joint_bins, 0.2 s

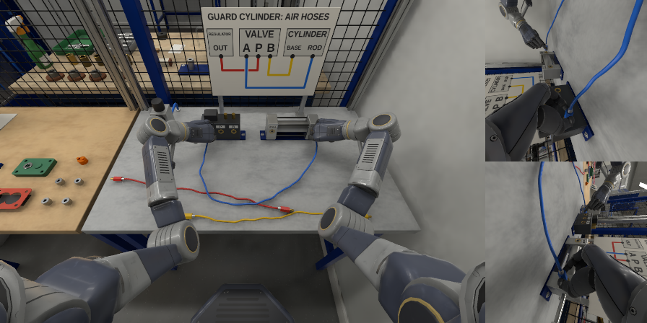R joints 11 44 22 63 38 -89 -130, 651 -277 60, 69 0 -72, 0 100 0, 4, tips 16 33 124, 16 60 125, 6 45 62, -10 43 55, -22 42 51. L joints -14 38 31 74 30 -78 -120, 651 134 59, 72 1 -70, -1 100 0, 4, tips 16 -35 124, 15 -62 125, 6 -45 62, -10 -43 56, -22 -42 51. Torso joints 590. Base. Head 0 52. Camera 110 -1 594, 62 0 -79, 0 -100 0

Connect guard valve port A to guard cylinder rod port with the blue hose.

129 132 127 122 127 129 127 0 128 128 128 128 128 128 128 128 128 128 128 128 128 128 128 129 131 127 123 127 129 127 0 128 128 128 128 128 128 128 128 128 128 128 128 128 128 128 128 128 128 128 128 128
